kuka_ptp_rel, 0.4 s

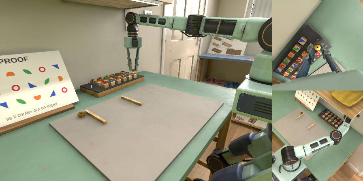R joints 27 85 95 46 -89 97 -131, 702 -40 85, -1 1 -100, -49 -87 -1, 25. Torso joints 316. Base. Camera 27 672 301, 63 -69 -36, -74 -67 0

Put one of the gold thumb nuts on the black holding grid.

PTP_REL {A1 -2.16, A2 0.16, A3 -0.90, A4 -6.95, A5 -0.20, A6 -0.80, A7 -5.71}
GRIP(13.9)
